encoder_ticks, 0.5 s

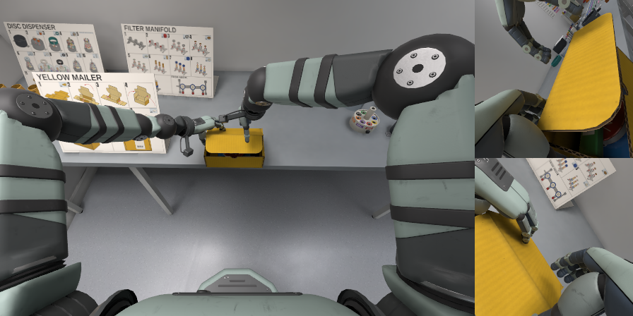R joints 125 3 45 87 42 -8 -11, 570 -23 984, -13 -2 -99, 98 14 -13, 71, tips 13 -3 105, 18 81 106, 3 81 105, -11 82 102. L joints 112 23 23 88 -20 -3 -65, 602 85 916, 20 -25 -95, -59 74 -31, 68, tips 12 0 105, 17 -82 105, 3 -78 105, -11 -74 102. Torso joints 742. Base. Head 0 55. Camera 127 2 1464, 57 0 -82, 0 -100 0
3475,2078,2564,3039,2524,1952,1918,71,13,-3,105,18,81,106,3,81,105,-11,82,102,3328,2309,2315,3046,1818,2017,1313,68,12,0,105,17,-82,105,3,-78,105,-11,-74,102,742,0,0,2048,2048,2674

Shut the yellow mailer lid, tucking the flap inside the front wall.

3439,2063,2553,3027,2518,1972,1933,71,13,-2,105,18,81,106,3,81,105,-11,82,102,3328,2307,2315,3045,1821,2017,1315,54,13,-2,106,17,-78,106,3,-79,105,-11,-75,102,742,0,0,2048,2048,2673
